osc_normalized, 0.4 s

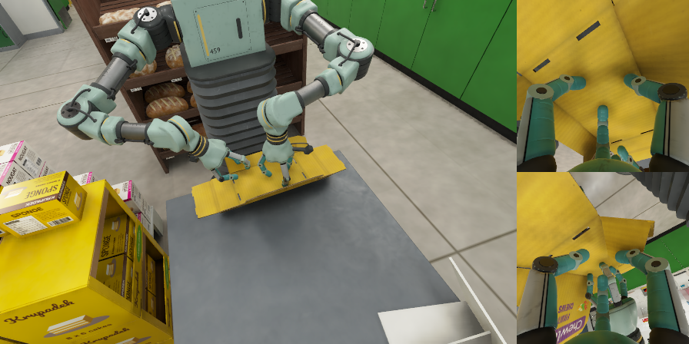R 424 -82 50, -2 60 -80, -46 71 54, 44, tips 0 -31 147, 24 15 146, -27 15 147. L 471 38 15, 2 0 -100, 100 1 2, 58, tips 0 42 145, 30 -18 144, -29 -17 144. Base. Camera 1012 -132 640, -67 13 -73, 29 95 -10

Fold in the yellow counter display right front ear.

[0.070, -0.175, 0.100, -0.078, -0.230, 0.343, 0.36, 0.000, 0.000, 0.000, 0.019, 0.004, 0.006, 0.000, 0.000, 0.000, 0.000, 0.000, 0.000, 0.000, 0.000, 0.000, -0.04, 0.000, 0.000, 0.000, 0.000, 0.000, 0.000, 0.000, 0.000, 0.000, 0.000, 0.000, 0.000]
